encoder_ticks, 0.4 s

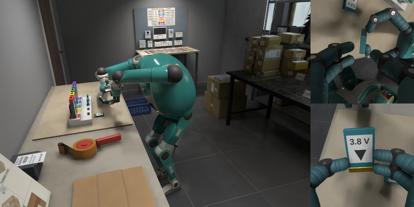R joints 87 44 -49 114 -96 62 -98, 442 89 94, 2 72 -69, 100 -1 2, 32, tips 0 -27 130, 12 22 131, -12 22 131. L joints 115 95 -86 118 -40 53 -55, 439 152 151, 0 -70 -71, 2 -71 70, 24, tips 0 21 145, 12 -20 146, -12 -20 146. Torso joints 399. Base. Camera 774 1434 637, -41 -83 -38, -89 45 -3
3041,2553,1490,3340,961,2759,930,32,0,-27,130,12,22,131,-12,22,131,3360,3125,1068,3392,1588,2652,1419,24,0,21,145,12,-20,146,-12,-20,146,399,0,0,2048

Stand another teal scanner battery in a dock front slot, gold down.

3042,2553,1490,3341,961,2760,931,17,0,-20,128,12,16,129,-12,17,130,3351,3124,1071,3392,1599,2649,1391,23,0,21,145,12,-20,146,-12,-19,146,399,0,0,2048
